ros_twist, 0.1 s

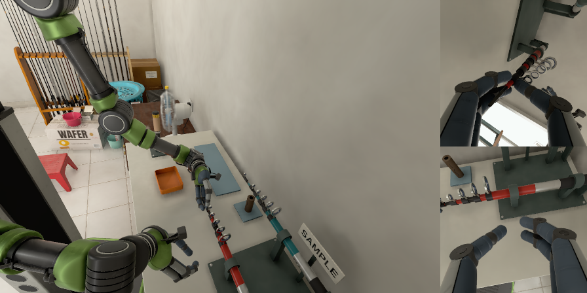R 483 -180 176, 61 16 -78, 29 -96 2, 19, tips 0 -19 146, 12 17 146, -12 17 147. L 520 52 91, 22 -89 -39, 30 -32 90, 3, tips 0 9 143, 12 -11 145, -12 -9 145. Base. Camera 512 -447 747, 5 79 -61, 100 0 9

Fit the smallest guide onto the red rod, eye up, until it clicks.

right_twist: {linear: {x: -0.001, y: 0.004, z: 0.002}, angular: {x: 0.00, y: 0.00, z: 0.00}}
right_gripper: {position: 0.019}
right_thumb: {thumb_x: 0.000, thumb_y: 0.000, thumb_z: 0.000}
right_index: {index_x: 0.000, index_y: 0.000, index_z: 0.000}
right_middle: {middle_x: 0.000, middle_y: 0.000, middle_z: 0.000}
left_twist: {linear: {x: 0.000, y: 0.000, z: 0.000}, angular: {x: 0.00, y: 0.00, z: 0.00}}
left_gripper: {position: 0.003}
left_thumb: {thumb_x: 0.000, thumb_y: 0.000, thumb_z: 0.000}
left_index: {index_x: 0.000, index_y: 0.000, index_z: 0.000}
left_middle: {middle_x: 0.000, middle_y: 0.000, middle_z: 0.000}
cmd_vel: {linear: {x: 0.000, y: 0.000}, angular: {z: 0.00}}
